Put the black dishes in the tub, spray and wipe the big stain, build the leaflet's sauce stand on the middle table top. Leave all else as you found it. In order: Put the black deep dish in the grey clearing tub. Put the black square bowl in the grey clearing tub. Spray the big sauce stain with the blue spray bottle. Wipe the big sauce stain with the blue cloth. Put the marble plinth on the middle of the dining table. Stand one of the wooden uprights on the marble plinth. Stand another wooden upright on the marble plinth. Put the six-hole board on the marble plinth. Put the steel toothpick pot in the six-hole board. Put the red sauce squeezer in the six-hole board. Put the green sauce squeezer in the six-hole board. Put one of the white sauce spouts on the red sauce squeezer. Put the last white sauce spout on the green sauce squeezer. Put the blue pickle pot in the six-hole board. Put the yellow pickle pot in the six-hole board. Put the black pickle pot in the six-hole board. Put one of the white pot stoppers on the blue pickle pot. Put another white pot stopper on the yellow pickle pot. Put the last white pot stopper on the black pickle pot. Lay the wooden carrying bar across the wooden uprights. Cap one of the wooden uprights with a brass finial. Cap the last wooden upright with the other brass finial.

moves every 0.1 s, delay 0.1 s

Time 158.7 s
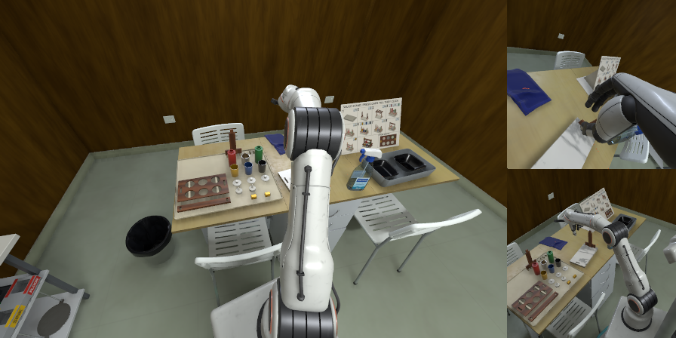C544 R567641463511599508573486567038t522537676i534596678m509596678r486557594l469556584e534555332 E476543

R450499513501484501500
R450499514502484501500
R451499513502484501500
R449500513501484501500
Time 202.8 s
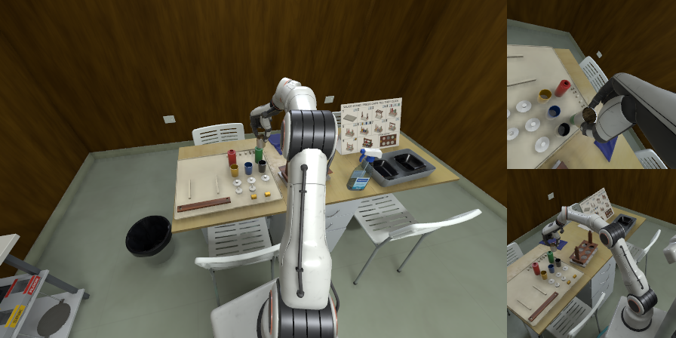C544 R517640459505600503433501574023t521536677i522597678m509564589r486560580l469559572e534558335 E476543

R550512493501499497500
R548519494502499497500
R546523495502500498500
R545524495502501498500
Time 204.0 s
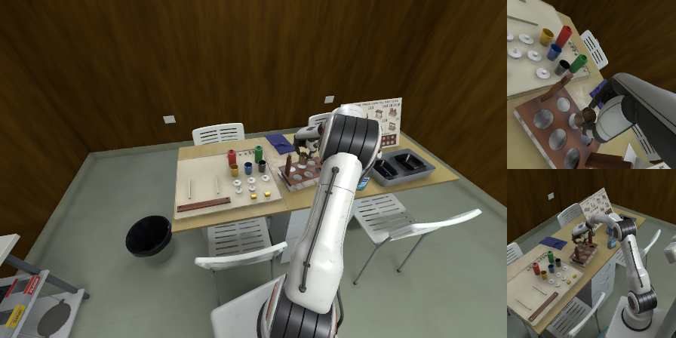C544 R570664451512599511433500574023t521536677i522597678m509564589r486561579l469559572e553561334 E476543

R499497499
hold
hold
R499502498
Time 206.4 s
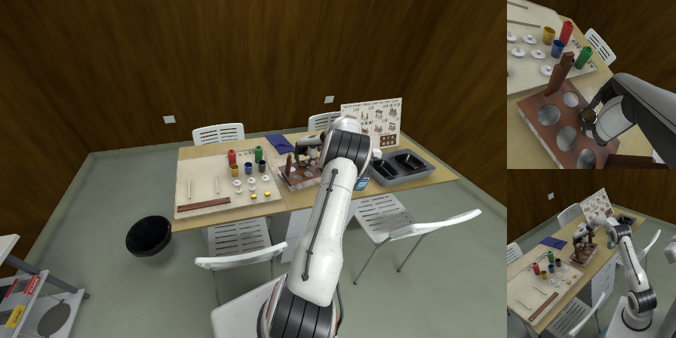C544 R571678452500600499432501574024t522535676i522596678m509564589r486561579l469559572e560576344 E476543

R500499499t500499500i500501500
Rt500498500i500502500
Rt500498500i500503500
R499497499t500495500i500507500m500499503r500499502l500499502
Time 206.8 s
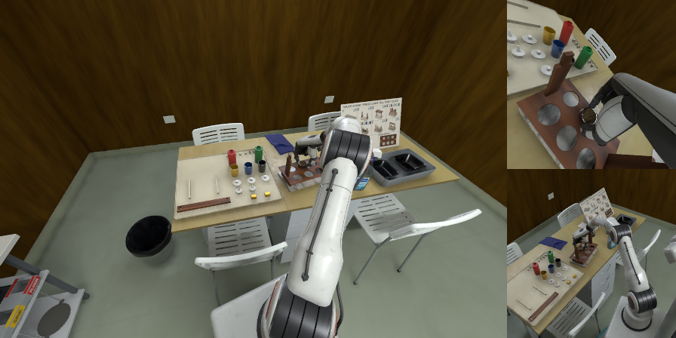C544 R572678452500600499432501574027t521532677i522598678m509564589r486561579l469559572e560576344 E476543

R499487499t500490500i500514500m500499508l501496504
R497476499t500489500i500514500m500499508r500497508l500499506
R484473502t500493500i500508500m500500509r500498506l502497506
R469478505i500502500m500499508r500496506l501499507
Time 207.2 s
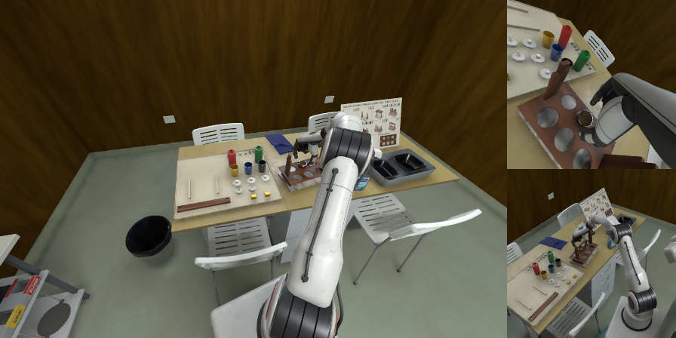C544 R570672452500600499432501574044t521522677i522612678m509563597r486559585l469557577e559574342 E476543

R458487507i500499500m500499507r500497505l501499506
R454492508r500498504
R451494507l500500502
R451492507r500501502l500500501
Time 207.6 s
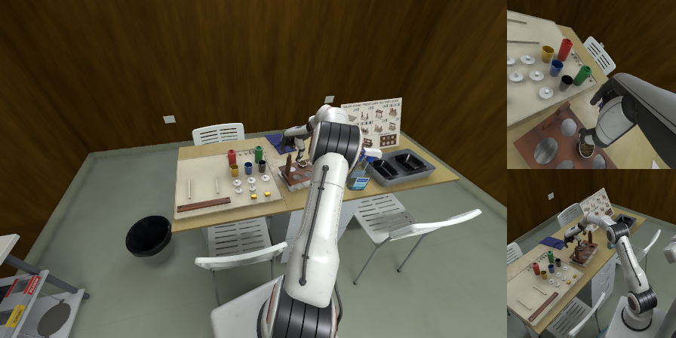C544 R552667456501600498432502574045t521521677i522612678m509562605r486555591l470555583e551569342 E476543

R451492507m500500501
R452492507r500501502
R452491507
R452491506
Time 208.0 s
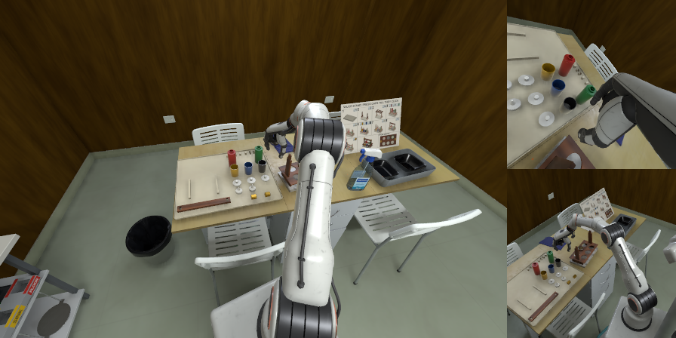C544 R531664459501600498432502574045t521521677i522612678m509562606r486556593l469555584e542567342 E476543

R452493506501500501500
R452494506
R452495506
R452496506
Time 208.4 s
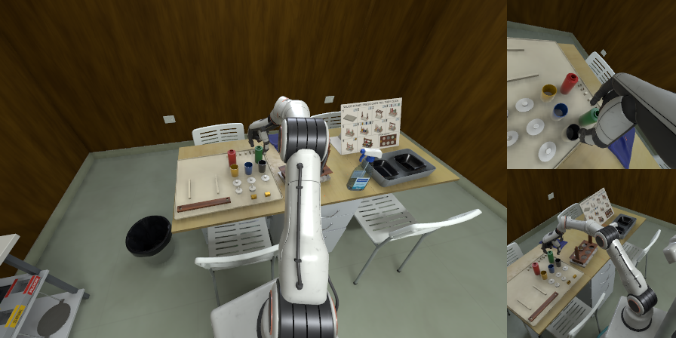C544 R509661462500600498432501574045t521521677i522612678m509562606r486556593l469555584e533567343 E476543

R452499506
R452501506
R454503505502500501500
R459504505
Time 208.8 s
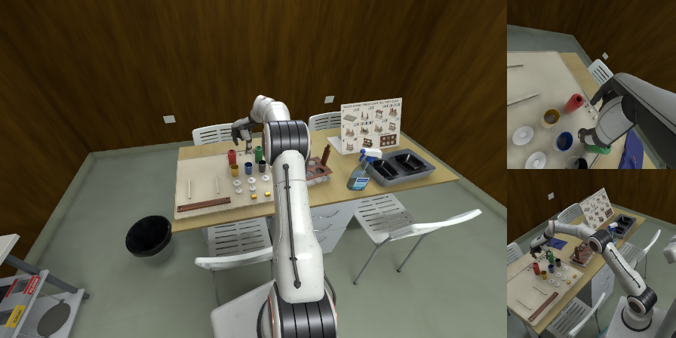C544 R488661465500600499432501574045t521521677i522612678m509562606r486556593l469555584e525570345 E476543

R468504504
R479503502
R490501500
hold
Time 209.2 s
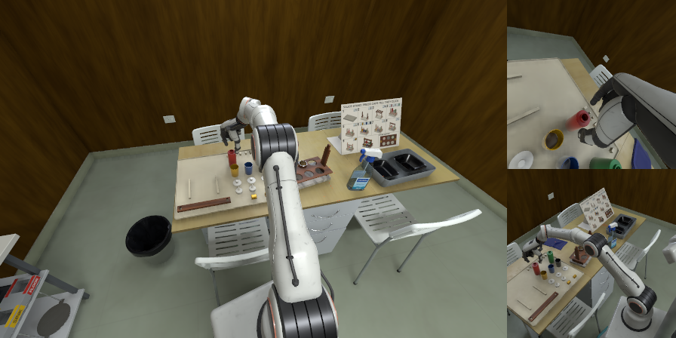C544 R475663467500600500432500574045t521521677i522612678m509562606r486556593l469555584e519573347 E476543

hold
hold
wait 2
R502499500
hold
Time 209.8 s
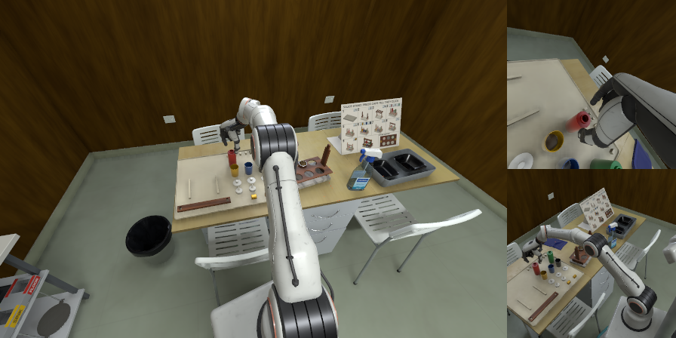C544 R475663467499600500432500574045t521521677i522612678m509562606r486556593l469555584e518573347 E476543

hold
hold
R501510498t500506500i500495500
R501521498
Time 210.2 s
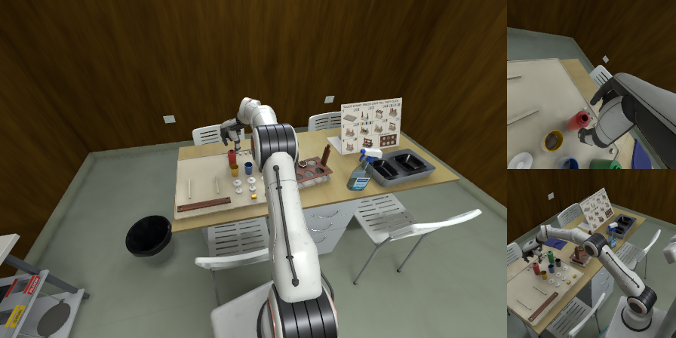C544 R475663467499600500432500574045t521521677i522612678m509562606r486556593l469555584e519573347 E476543

R501525498i500495500
R501518498t500504500i500495500
R501510498t500504500
Rt500504500i500496500
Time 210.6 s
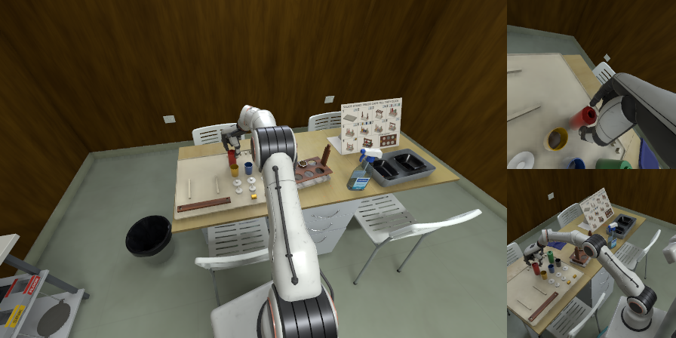C544 R476673467499600500432500574036t521527677i522606678m509562606r486556593l469555584e518576349 E476543

Rt500504500i500496500
Rt500504500i500496500
Rt500504500i500496500
Rt500504500i499496500
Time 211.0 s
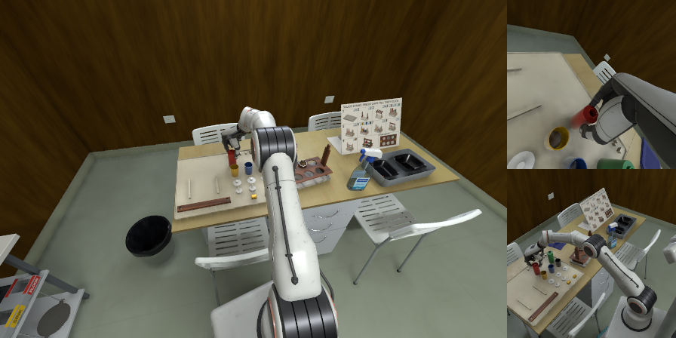C544 R476673467499600500432500574029t521532677i522601678m509562606r486556593l469555584e518576349 E476543

Rt500504500i499496500
Rt500499500i500495500
Rt500504499i501495499m500500499
R501497499t501510498i502490498m500500496r500501497l501501497
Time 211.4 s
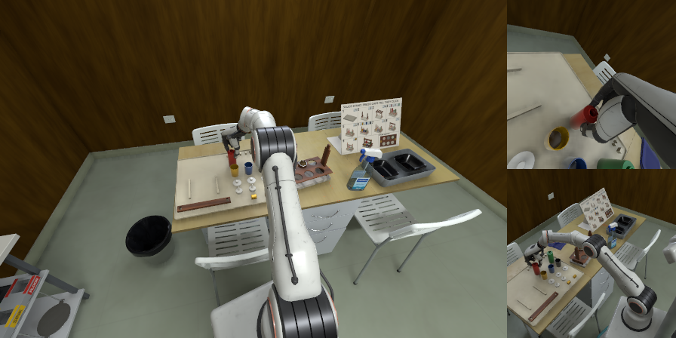C544 R476673467499600500432500574025t521534677i521598678m509562606r486556593l469555584e518576349 E476543

R502486498t501517496i501487496m500499495r500500496l501501496
R505474498i501488497m500500495r500500496
R515465495499500500500t501516497i501486497m500500495r499500496l501501496
R527463493497500500500m500500495r499500496
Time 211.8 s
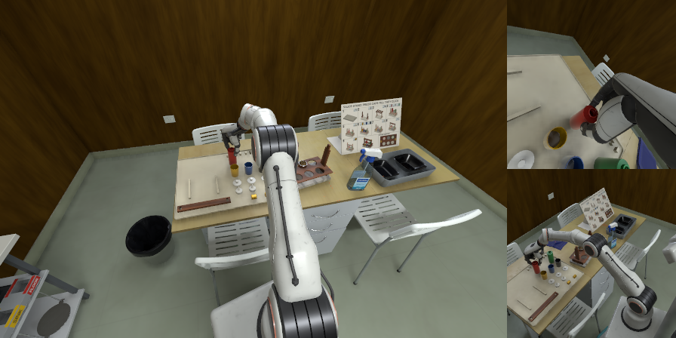C544 R477668466499600500432499574022t521536676i521597678m509561601r486557590l470556581e519574347 E476543

R535464492496500500500t501514497m500500496r500501496l501501497
R537468491496500500500m500500496r500501496l500501497
R540471491497500500500m500500496r500501496l500501497
R542475491497500500500m500500496r500501496l500501497
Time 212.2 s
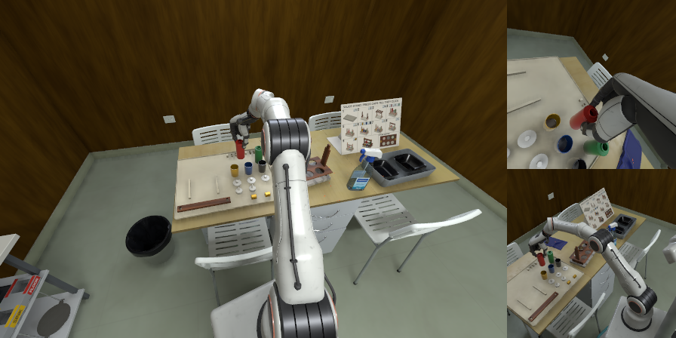C544 R490653463499600497433502574021t522537676i521597678m509562595r486557585l470558577e525567343 E476543

R546480491496500500500m500501496l500501497
R548484492496500500500r499502498
R549490492497500500500
R549494492497499501500t500514497m500502499r499502499
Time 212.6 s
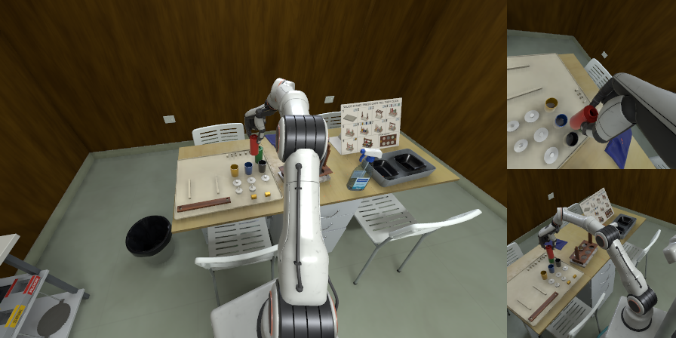C544 R509644460499600493433504574022t522537676i521597678m509563590r486558581l469559573e533564341 E476543

R550499492497499502500
R550502492r500502499
R550506492498500502500
R548508491498501502500
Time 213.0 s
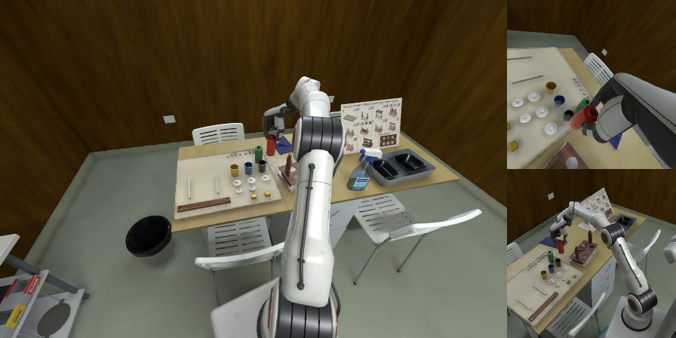C544 R531643457497599490432505573023t521537676i521597678m509564589r486560580l469559573e542565341 E476543

R547511489498501503500
R545513487499500504500
R538516485500500505500
R526518484500501505500
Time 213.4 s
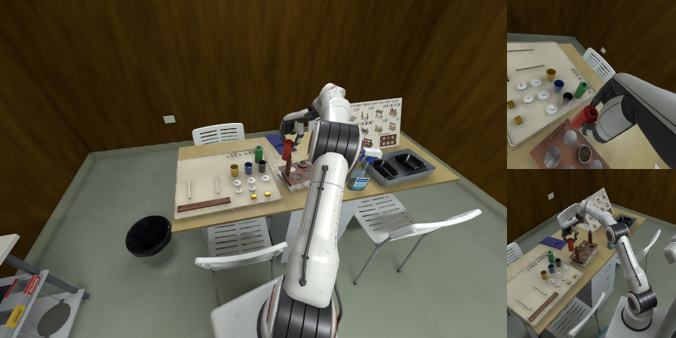C544 R552648453492599488432503573023t521537676i521597678m509564589r486561580l469559573e552569342 E476543

R513518489
R503517496
R499510499
hold
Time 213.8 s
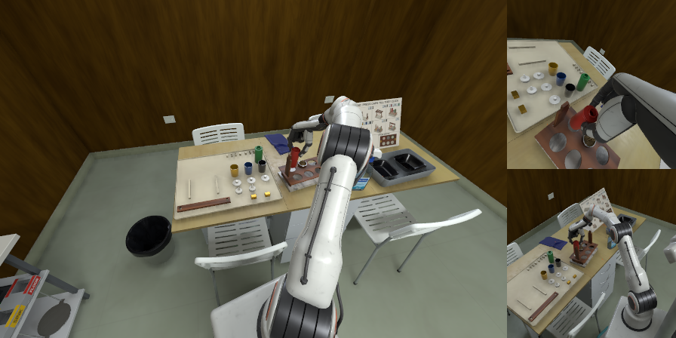C544 R559656449487598489433499574023t521537676i521597678m509564589r486561580l469559573e557571341 E476543

hold
hold
R499499499
hold
hold
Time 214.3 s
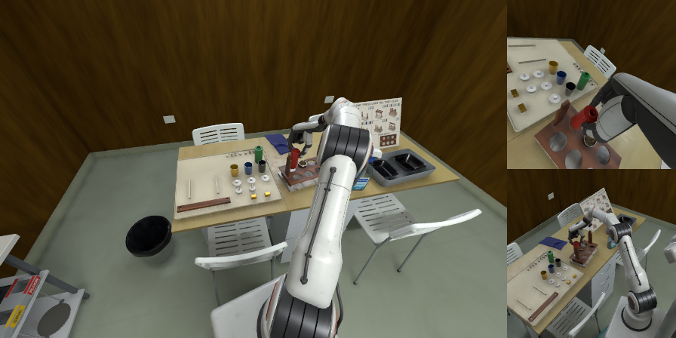C544 R559657449487598488433500574023t521537676i521597678m509564589r486561580l469559573e557571341 E476543

hold
R499498498
hold
hold
R499499499
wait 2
R500502498500500502500
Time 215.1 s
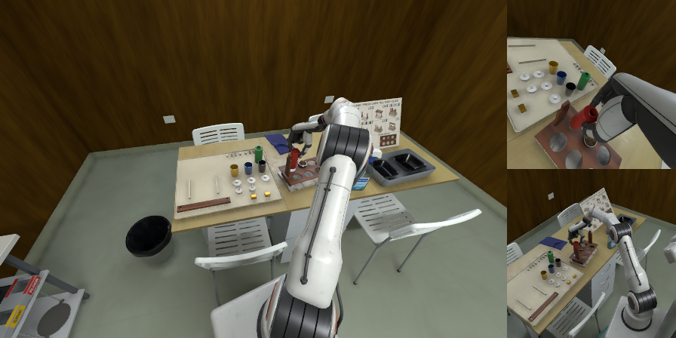C544 R559657449487598488433500574023t521537676i521597678m509564589r486561580l469559573e556571341 E476543

R501505499499500503500
R503506500
R502503500
R501502499501500499500
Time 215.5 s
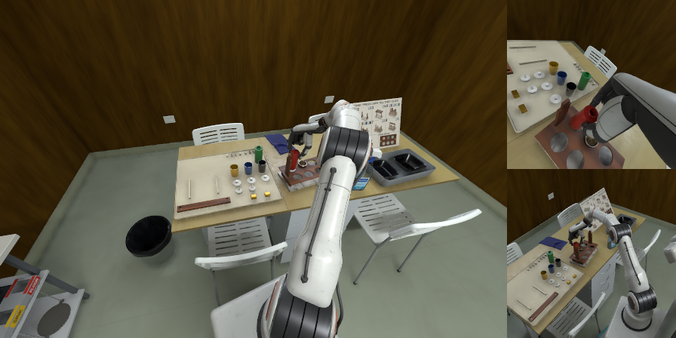C544 R559659449485598487433499574023t521537676i521597678m509564589r486561580l469559573e558573343 E476543

R500503499502500498500
R496504496504500496500
R492505492507500493500
R490506490508500492500
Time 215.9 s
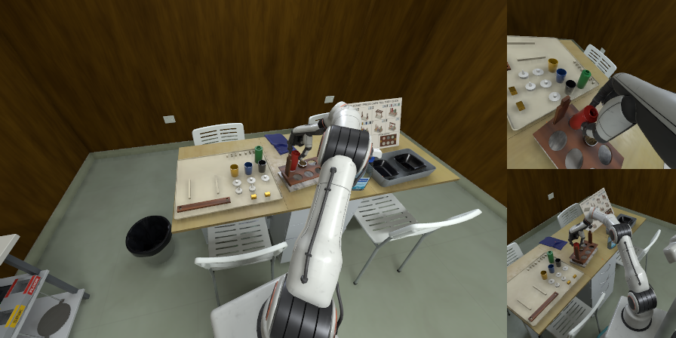C544 R559661448487599490433499574023t521537676i521597678m509564589r486561580l469559573e557571341 E476543

R491508491506500493500
R495512495503500496500
R499514498
R500512499
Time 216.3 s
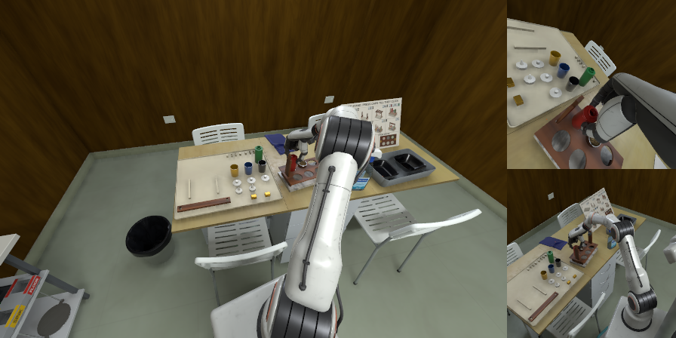C544 R557666446497600499433499574023t521537676i521597678m509564589r486561580l469559573e553563336 E476543

R500508498
R499504498
hold
hold
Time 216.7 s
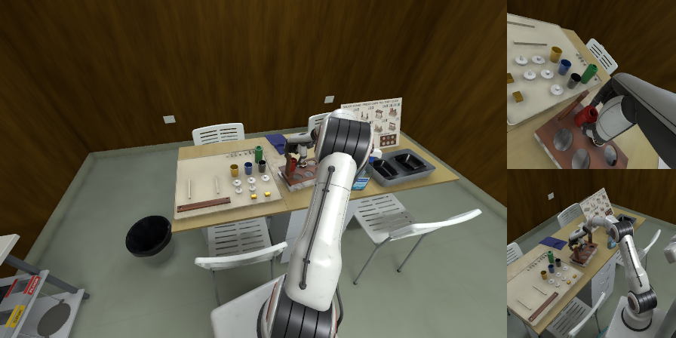C544 R556670446497600499433499574023t521537676i521597678m509564589r486561580l469559573e553564337 E476543

R500499499
Rt500510498i502488498
Rt500503499i501496499
R500498499t500499500i500501500
Rt500499500
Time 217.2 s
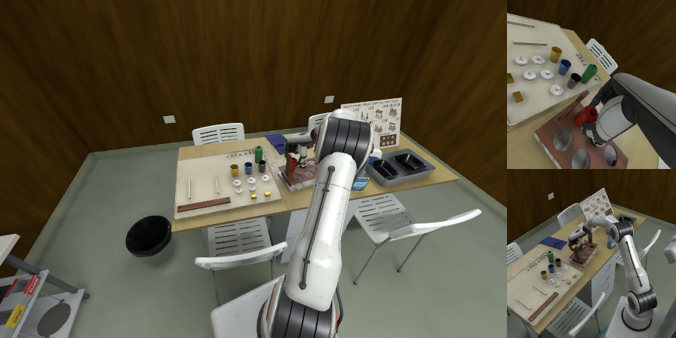C544 R556670446497600499433499574024t521536676i521597678m509564589r486561580l469559573e553564337 E476543

Rt500499500i499502500
Rt500498500i500502500
R499496498t500494500i500506500m500499502r500499502l500499502
R499486498t500489500i500510500m500499508r500500505l500500504
